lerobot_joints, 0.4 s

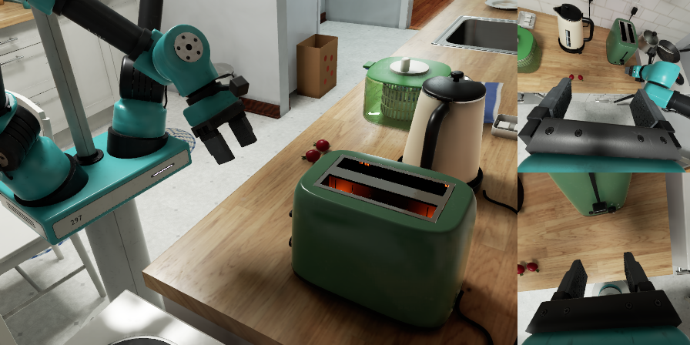R joints -29 27 116 -63 31 71, 619 -27 179, 52 6 -85, 12 -99 0, 60. L joints -40 -22 133 -64 42 -110, 386 205 436, 84 -11 -53, -4 -99 13, 94. Camera 1140 -538 596, -57 62 -55, 76 65 -6
{"right_j1.pos": -29.1, "right_j2.pos": 27.0, "right_j3.pos": 115.7, "right_j4.pos": -63.4, "right_j5.pos": 30.8, "right_j6.pos": 71.0, "right_grip.pos": 64, "left_j1.pos": -40.2, "left_j2.pos": -21.9, "left_j3.pos": 132.5, "left_j4.pos": -63.8, "left_j5.pos": 42.3, "left_j6.pos": -109.6, "left_grip.pos": 100}

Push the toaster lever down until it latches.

{"done": true}
